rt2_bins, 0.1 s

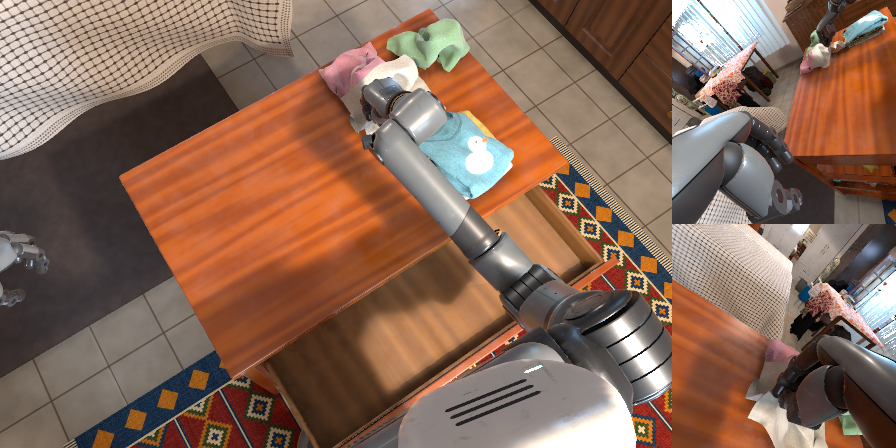R 626 -283 875, 10 -2 -99, 99 -14 10, 0, tips 16 52 118, 24 55 123, 6 56 123, -13 53 121. L 554 364 1066, 1 0 -100, -63 78 -1, 30, tips 16 -24 123, 26 -70 124, 6 -70 125, -15 -70 121. Base. Camera 143 74 1834, 32 -17 -93, -50 -87 -1

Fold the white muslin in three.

0 130 129 136 128 126 131 255 128 128 128 128 128 128 128 128 128 128 128 128 128 128 126 128 128 129 172 128 129 128 128 128 128 128 127 128 128 128 128 128 128 128
